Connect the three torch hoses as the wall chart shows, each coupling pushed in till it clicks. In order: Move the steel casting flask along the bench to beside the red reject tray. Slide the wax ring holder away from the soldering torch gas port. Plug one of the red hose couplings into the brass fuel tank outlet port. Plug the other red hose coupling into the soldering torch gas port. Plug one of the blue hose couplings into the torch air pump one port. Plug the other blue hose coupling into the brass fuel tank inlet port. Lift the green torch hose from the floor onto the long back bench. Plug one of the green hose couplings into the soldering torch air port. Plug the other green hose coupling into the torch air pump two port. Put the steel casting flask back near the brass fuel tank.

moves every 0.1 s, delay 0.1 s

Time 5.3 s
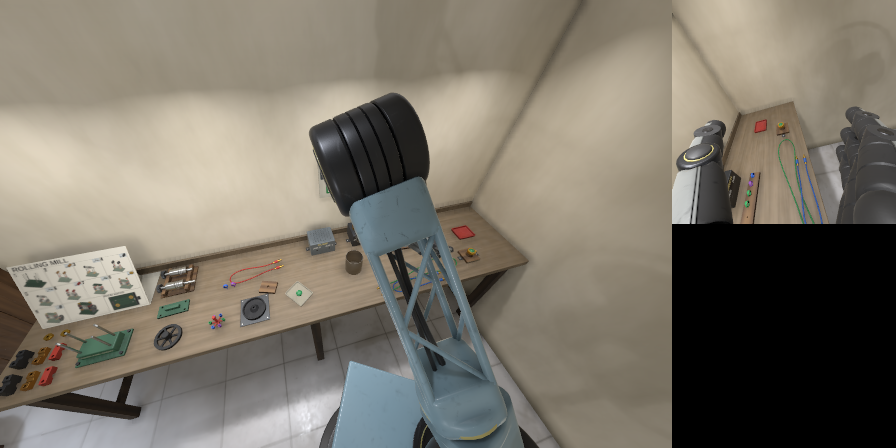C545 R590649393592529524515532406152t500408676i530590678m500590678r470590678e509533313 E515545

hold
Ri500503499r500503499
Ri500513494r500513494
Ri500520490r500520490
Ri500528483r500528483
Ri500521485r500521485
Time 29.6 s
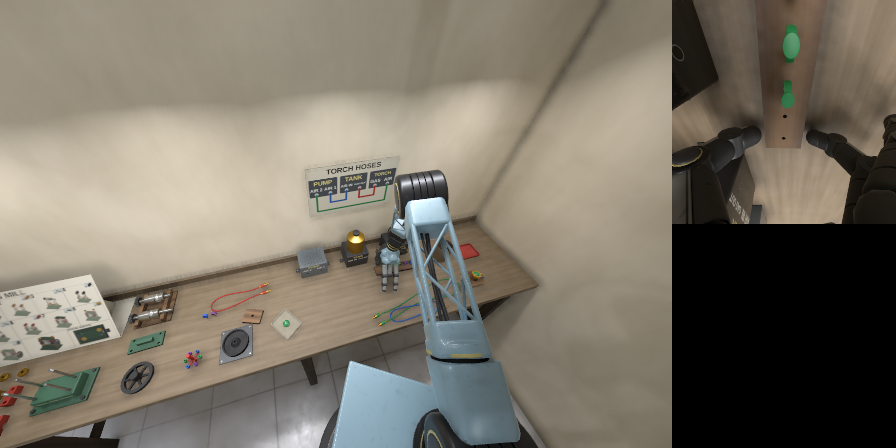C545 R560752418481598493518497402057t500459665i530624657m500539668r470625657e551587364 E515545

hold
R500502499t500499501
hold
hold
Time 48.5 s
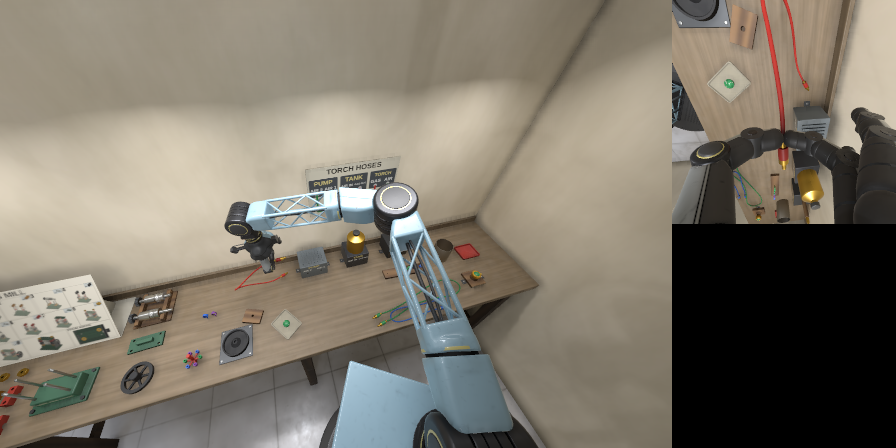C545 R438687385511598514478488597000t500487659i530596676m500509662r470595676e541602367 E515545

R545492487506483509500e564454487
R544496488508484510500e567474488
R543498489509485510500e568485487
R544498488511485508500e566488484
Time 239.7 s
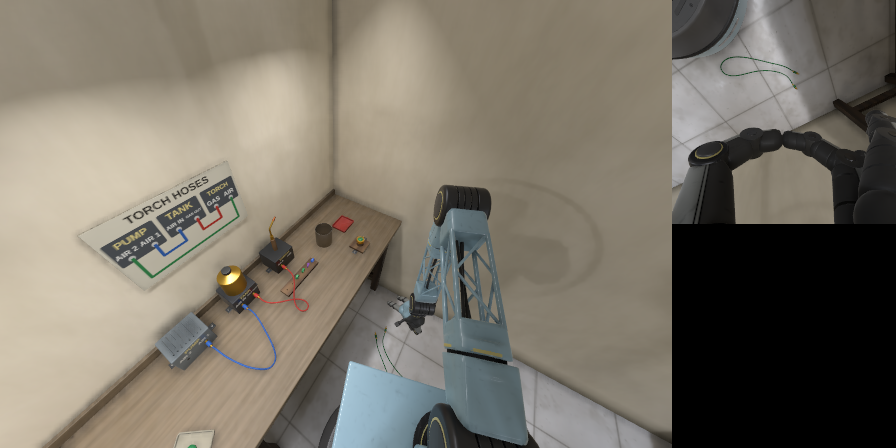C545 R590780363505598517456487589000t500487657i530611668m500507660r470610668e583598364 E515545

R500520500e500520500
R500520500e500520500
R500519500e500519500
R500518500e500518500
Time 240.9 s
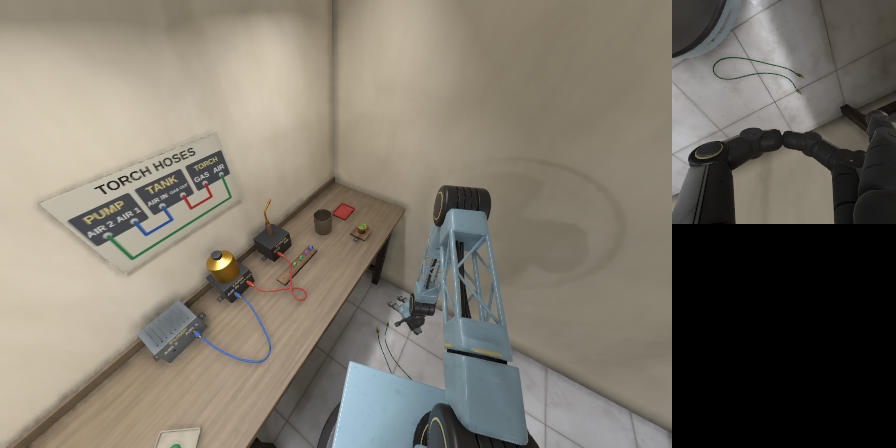C545 R590781363505598517456487589000t500487657i530611668m500507660r470610668e583598364 E515545

R500520500e500520500
R500519500e500520500
R500518500e500518500
R500518500e500518500
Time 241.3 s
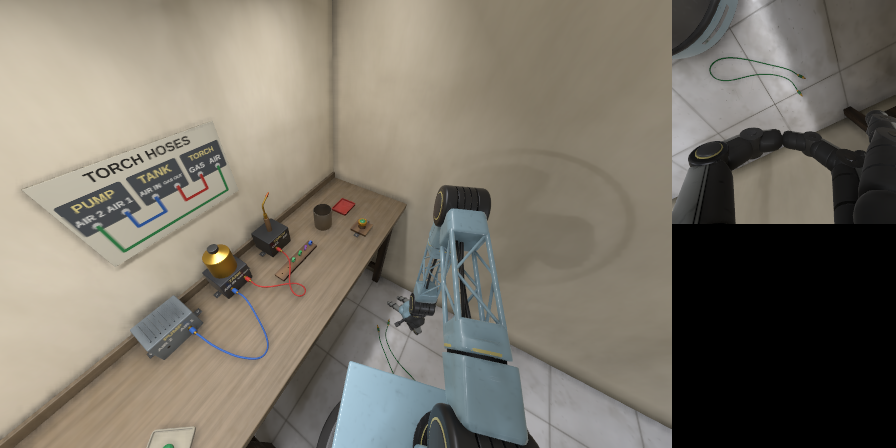C545 R590781363505598517456487589000t500487657i530611668m500507660r470610668e583598364 E515545

R500519500m500499499e500519500
R500519500e500520500
R500518500e500518500
R500517500e500518500
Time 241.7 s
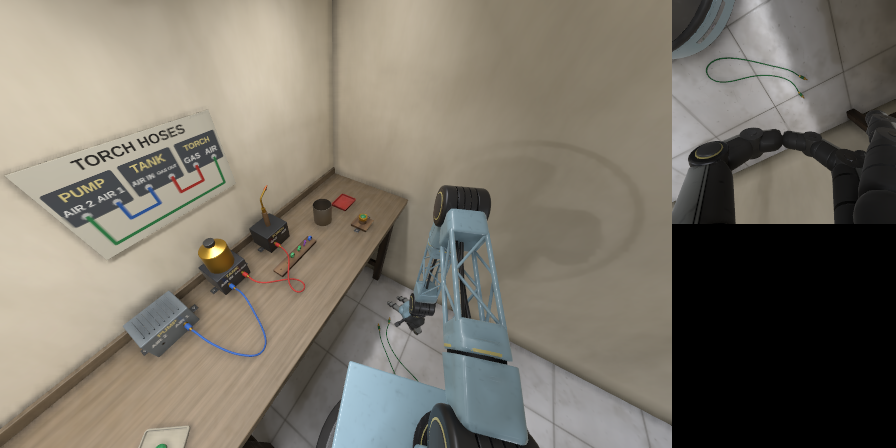C545 R590781363505598517456487589000t500487657i530611668m500507659r470610668e583598364 E515545

R500516500m500498499e500516500
R501515500e500516499
R501519500e500520500
R500519499e500519500
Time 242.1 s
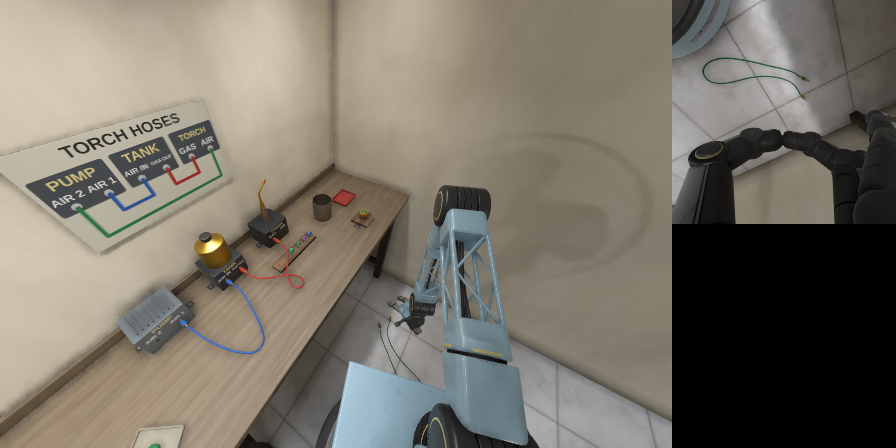C544 R590780363505598517456487589000t500487657i530611668m500507659r470610668e583597364 E515545

R499519500e500519500
R500519500e500520500
R500520500e500520500
R500519500e500519500
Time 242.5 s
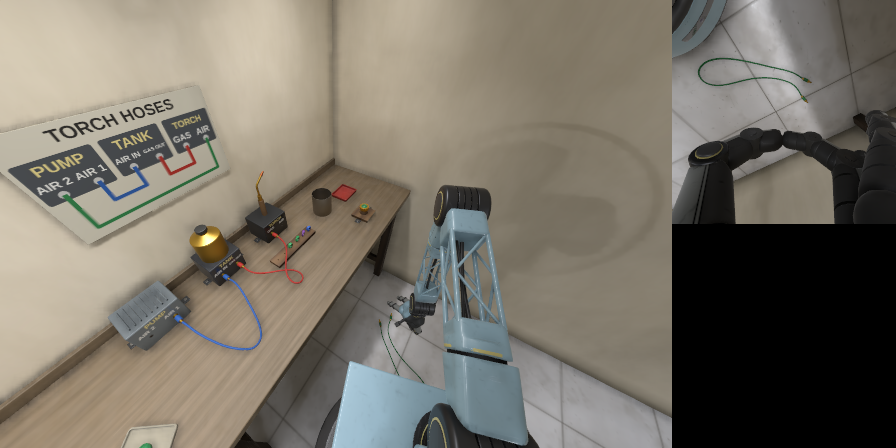C545 R590780363505598517456487589000t500487657i530611668m500507659r470610668e583598364 E515545

R500518500e500518500
R500519500e500519500
R500520500e500520500
R500520500e500520500
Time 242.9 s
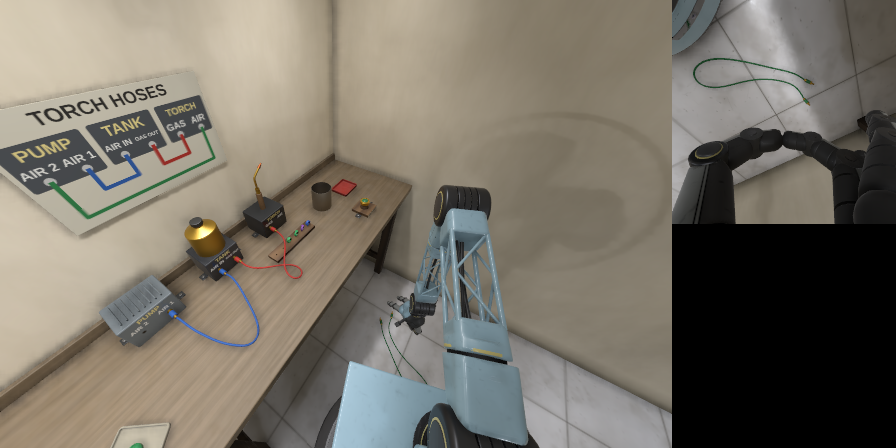C544 R590780363505598517456487589000t500487657i530611668m500507659r470610668e583598364 E515545

R500519500e500519500
R500519500e500519500
R500517500e500517499
R500514500e499514498
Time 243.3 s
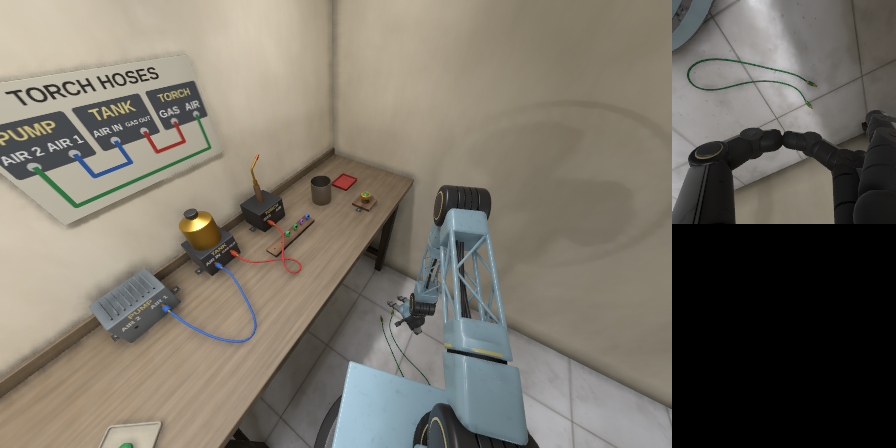C545 R590780363505598517456487589000t500487657i530611668m500507659r470610668e583598364 E515545

R500511500e500511499
R500507500e500508500
R500504500e500504500
Re500503500
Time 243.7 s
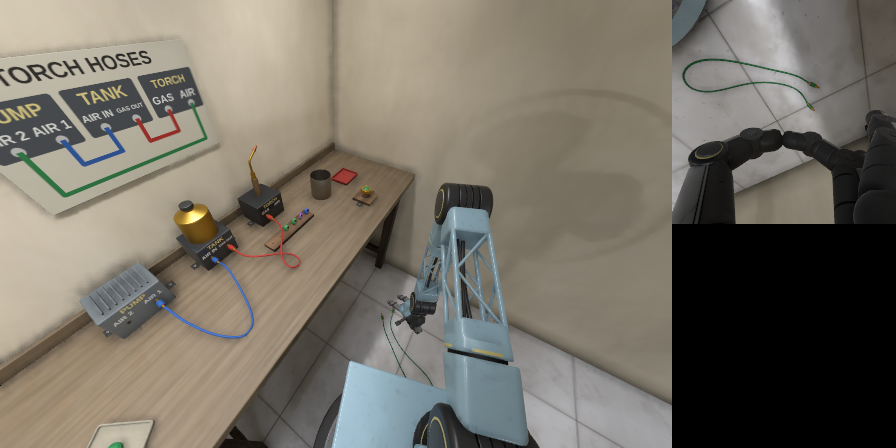C545 R590779363505598517456487589000t500487657i530611668m500507659r470610668e583596364 E515545

Rt500502500
Rm500497499
hold
hold
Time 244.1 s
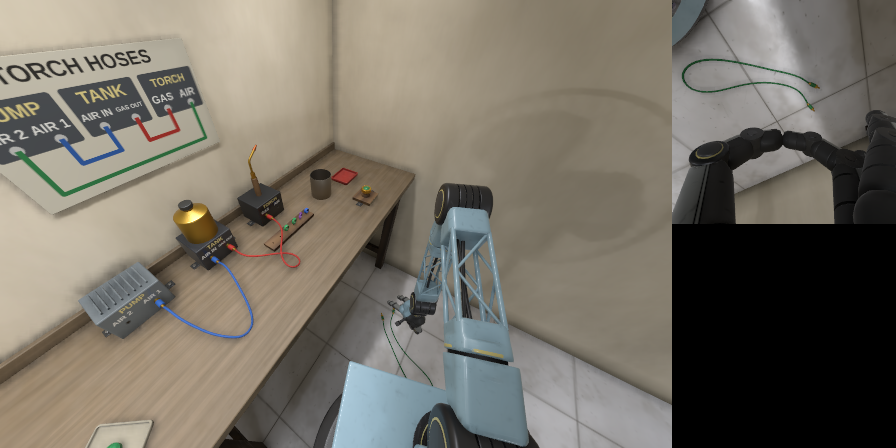C545 R590778363505598517456487589000t500487658i530611668m500507660r470610668e583596364 E515545

R506507493500501500500t500501499i500501499m500499499r500502499
R512514486500504501500t500497500i500506496m500504500r500507496
R518520480499512502500t500492500i500512491m500511500r500512491
R521523477498521503500t500491501i500512490m500512501r500512491
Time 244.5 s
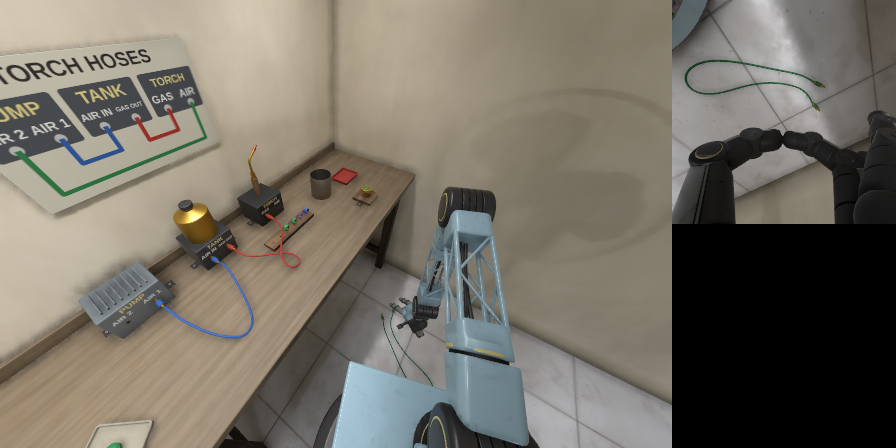C545 R593782359505599516461487591000t500486658i530614665m500509660r470615665e586599364 E515545

R522524476498526503500t500493500i500508493
R522523477498529502500
R521523477498530502500t500499500m500501500
R521523477498530502500
